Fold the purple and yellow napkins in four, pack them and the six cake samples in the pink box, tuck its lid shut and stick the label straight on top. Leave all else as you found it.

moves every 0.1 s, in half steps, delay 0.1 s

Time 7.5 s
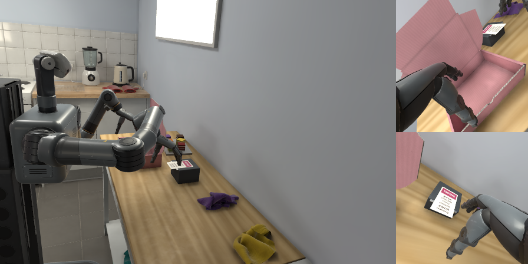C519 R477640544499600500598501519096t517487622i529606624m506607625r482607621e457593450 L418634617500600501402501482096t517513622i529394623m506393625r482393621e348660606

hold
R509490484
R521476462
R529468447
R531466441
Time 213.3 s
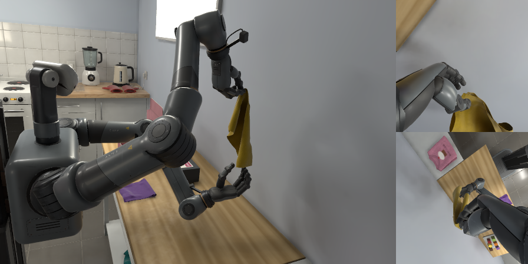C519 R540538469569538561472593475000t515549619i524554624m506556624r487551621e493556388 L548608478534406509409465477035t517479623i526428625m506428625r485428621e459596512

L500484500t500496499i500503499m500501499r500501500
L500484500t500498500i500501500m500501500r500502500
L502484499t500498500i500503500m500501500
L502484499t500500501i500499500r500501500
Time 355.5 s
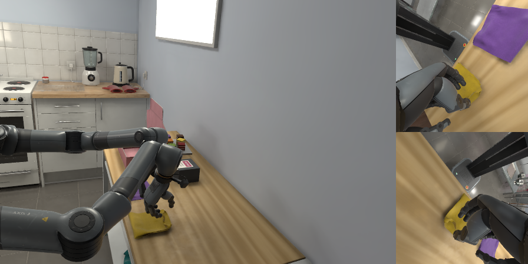C519 R484648462534583544419550468034t517522624i526572624m506572625r485572621e448610377 L475647489554584492581451532034t516478624i526429625m506428625r485428621e388613515

hold
hold
R498500501
hold
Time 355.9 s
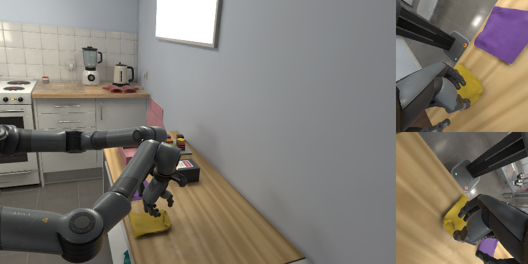C519 R484648462533584544419549468034t517522624i526572624m506572625r485572621e448609375 L474647488554584492581451532034t516479624i526428625m506428625r485428621e387613516

R497498499 L499498498
R498498501 L499498498
hold
hold
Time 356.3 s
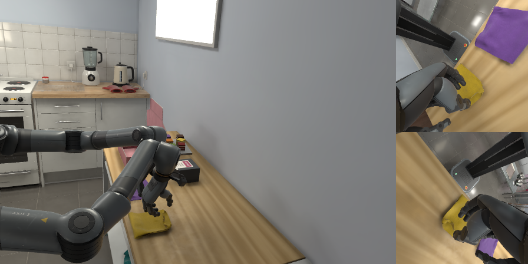C519 R484648462533584544419549468034t517522624i526572624m506572625r485572621e448609376 L474647488554584492581451532034t516479624i526428625m506428625r485428621e387613516

hold
R493514497499502498500 L495516496
R487528494496502498500 L489532491503498501500
R484534494496502498500 L485538488506496501500
R485532496496502498500 L486536490504498502500
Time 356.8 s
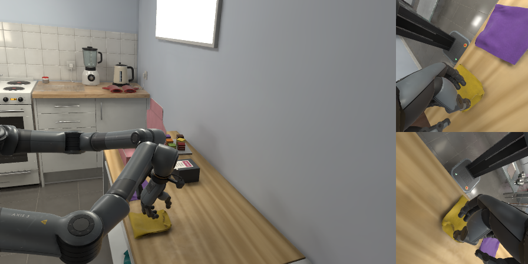C519 R482651462534584542419549468034t517522624i526572624m506572625r485572621e448611375 L473650487554584493581451532034t516479624i526428625m506428625r485428621e386615516

R493532497497502499500 L497532495
R504528502 L506528501501500502500
R512528504 L509528503
R512526504 L512524504
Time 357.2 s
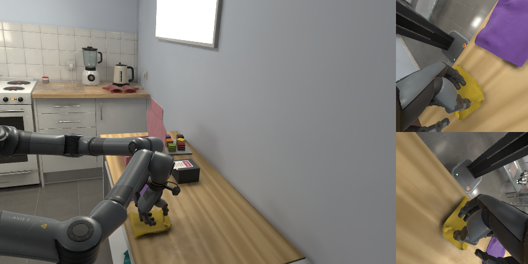C519 R481657461535584540419549468034t517522624i526572624m506572625r485572621e448614374 L472657486552585495581452532034t516479624i526428625m506428625r485428621e386618516

R516516506 L517516508501500497500
R523504509501500497500 L523504509
R527500511 L526500509
R527500511 L526500509501500497500
